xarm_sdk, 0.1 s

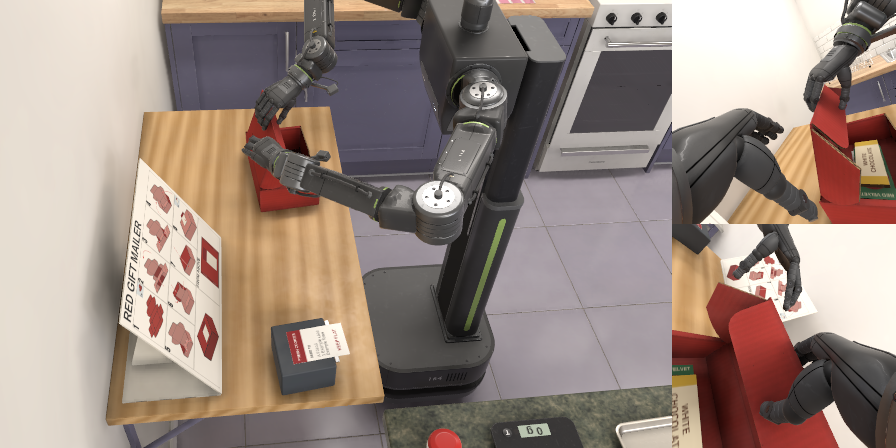R 511 -8 182, 38 4 -92, 66 69 31, 42, tips 14 10 104, 17 69 106, 4 62 105, -10 59 103, -23 61 92. L 524 151 199, 6 -51 -86, -57 69 -44, 81, tips 13 11 103, 18 -89 104, 3 -90 105, -11 -90 102, -24 -88 86. Base. Camera 564 1305 1200, -12 -68 -72, -99 12 5
right.set_servo_cartesian([510.5, -7.6, 182.1, 161.7, 13.7, 131.9])
right.set_gripper_position(446)
right.move_thumb(14.2, 10.4, 104.3)
right.move_index(17.0, 68.8, 105.6)
right.move_middle(3.6, 61.9, 105.2)
right.move_ring(-10.2, 59.0, 102.5)
right.move_little(-22.9, 60.7, 91.7)
left.set_servo_cartesian([523.8, 151.0, 199.1, -152.7, -14.4, -148.0])
left.set_gripper_position(850)
left.move_thumb(12.7, 10.7, 103.1)
left.move_index(17.7, -89.3, 104.1)
left.move_middle(3.3, -89.8, 105.4)
left.move_ring(-10.8, -89.9, 102.2)
left.move_little(-23.8, -87.6, 85.9)
base.move(0.0, 0.0, 0.0)

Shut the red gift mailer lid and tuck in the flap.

right.set_servo_cartesian([505.2, -3.9, 191.2, 164.3, 12.0, 133.0])
right.set_gripper_position(484)
right.move_thumb(13.2, 8.4, 104.3)
right.move_index(17.1, 70.2, 105.5)
right.move_middle(3.6, 64.9, 105.2)
right.move_ring(-10.3, 62.0, 102.5)
right.move_little(-22.9, 63.6, 91.7)
left.set_servo_cartesian([523.7, 151.3, 199.2, -152.7, -14.4, -148.0])
left.move_thumb(12.5, 10.7, 103.1)
left.move_index(18.6, -89.7, 104.3)
left.move_middle(3.3, -89.9, 105.4)
left.move_ring(-10.7, -89.4, 102.3)
left.move_little(-23.8, -87.8, 86.1)
base.move(0.0, -0.1, 0.0)
